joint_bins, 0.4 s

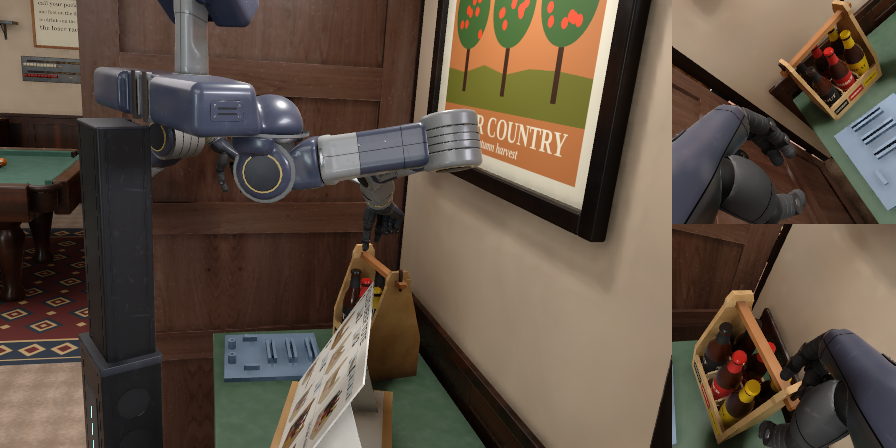R joints 43 102 -105 115 61 -39 68, 458 -52 386, -2 18 -98, 90 42 6, 29, tips 15 16 125, 15 77 126, 6 44 74, -10 40 66, -22 39 59. L joints 106 57 -55 121 92 -101 -23, 303 362 443, 0 -1 -100, -87 50 0, 31, tips 15 -24 125, 24 -70 125, 7 -70 125, -10 -40 66, -22 -39 59. Torso joints 791. Base. Camera -406 -1053 788, 58 77 -27, 81 -59 6

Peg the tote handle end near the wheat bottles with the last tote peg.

done
